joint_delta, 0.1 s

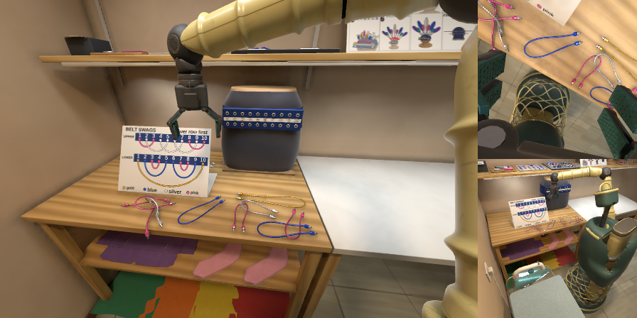R joints 151 15 53 95 -32 -80 53, 635 39 1110, 0 0 -100, 0 -100 0, 112. Torso joints 413. Head -9 28. Camera 140 -14 1289, 87 -13 -48, -15 -99 0

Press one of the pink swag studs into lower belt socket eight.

E499499
